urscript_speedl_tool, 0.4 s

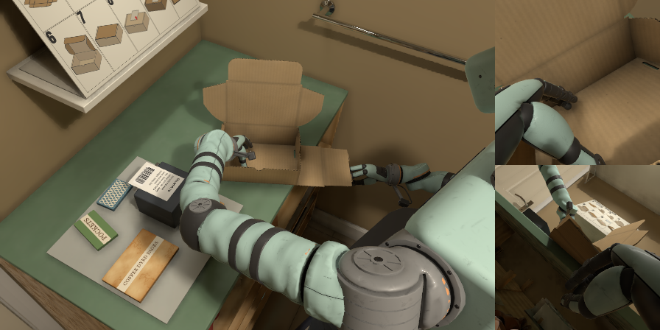R 318 932 708, -80 59 5, -59 -80 4, 5, tips 13 31 104, 18 48 105, 3 48 105. L 26 859 722, 37 93 1, -7 4 -100, 81, tips 13 11 103, 18 -89 104, 3 -90 105. Base. Camera 1695, 2 77 63, 100 -3 0

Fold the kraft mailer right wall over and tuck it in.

speedl(in_tool([-0.001, 0.013, 0.018, 0.00, 0.00, -0.01]), a=5) # right
rq_move(238) # right
set_thumb([0.000, 0.000, 0.000]) # right
set_index([0.000, 0.000, 0.000]) # right
set_middle([0.000, 0.000, 0.000]) # right
speedl(in_tool([-0.001, 0.000, 0.000, 0.00, 0.00, 0.00]), a=5) # left
rq_move(0) # left
set_thumb([0.000, 0.000, 0.000]) # left
set_index([0.000, 0.000, 0.000]) # left
set_middle([0.000, 0.000, -0.003]) # left
set_base([0.000, 0.000, 0.000])
